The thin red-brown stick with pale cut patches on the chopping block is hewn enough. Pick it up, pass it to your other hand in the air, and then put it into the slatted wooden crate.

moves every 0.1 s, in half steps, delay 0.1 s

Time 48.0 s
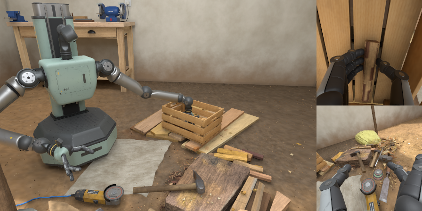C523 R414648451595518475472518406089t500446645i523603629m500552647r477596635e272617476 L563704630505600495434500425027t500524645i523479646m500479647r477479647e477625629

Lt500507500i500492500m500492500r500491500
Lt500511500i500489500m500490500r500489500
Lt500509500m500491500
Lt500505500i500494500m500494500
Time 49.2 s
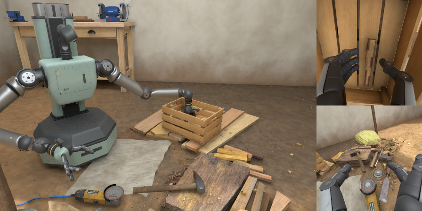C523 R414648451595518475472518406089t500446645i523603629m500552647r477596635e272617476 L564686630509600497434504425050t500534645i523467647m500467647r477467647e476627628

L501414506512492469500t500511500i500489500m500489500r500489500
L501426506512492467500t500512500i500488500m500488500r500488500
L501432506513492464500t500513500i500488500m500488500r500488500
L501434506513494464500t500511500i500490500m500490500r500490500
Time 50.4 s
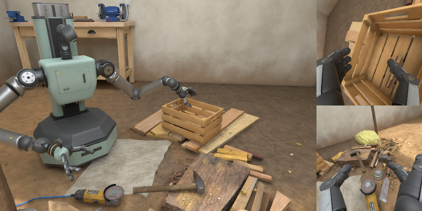C523 R414648451595518475472518406089t500446645i523603629m500552647r477596635e272616476 L567642635571565527472562427089t500554645i523447647m500447647r477447647e455637650

L501486502502500492500
hold
hold
hold
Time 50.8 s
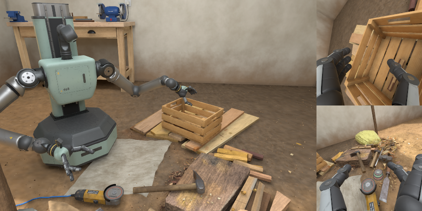C523 R414648451595518475472518406089t500446645i523603629m500552647r477596635e272616476 L567640635574561529475564427089t500554645i523447647m500447647r477447647e454633657

hold
hold
hold
hold
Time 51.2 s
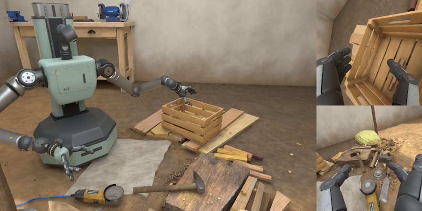C523 R414648451595518475472518406089t500446645i523603629m500552647r477596635e272616476 L567640635574561529475564427089t500554645i523447647m500447647r477447647e454633657

L498498501
hold
hold
hold
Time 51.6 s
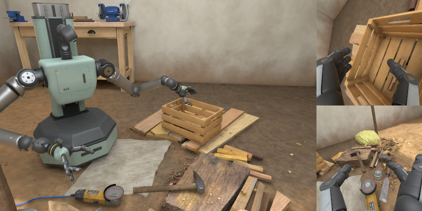C523 R414648451595518475472518406089t500446645i523603629m500552647r477596635e272616475 L567640635574561529475564427089t500554645i523447647m500447647r477447647e454633657

done
